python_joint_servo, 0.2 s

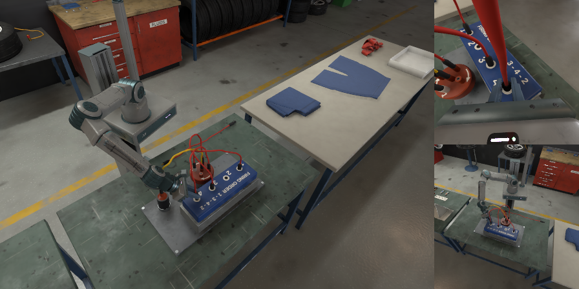R joints 72 69 60 90 -15 34 -74, 638 -224 176, 52 49 -70, 70 -72 2, 18. Torso joints 568. Base. Camera 1021 -713 1117, -36 60 -71, 84 54 4
arm.servo_j([1.260, 1.202, 1.055, 1.571, -0.268, 0.593, -1.297])
arm.gripper.move(0.018)
torso.move(0.568)
base.move(0.000, 0.000, 0.000)

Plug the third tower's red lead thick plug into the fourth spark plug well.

arm.servo_j([1.247, 1.227, 1.038, 1.557, -0.278, 0.583, -1.306])
arm.gripper.move(0.000)
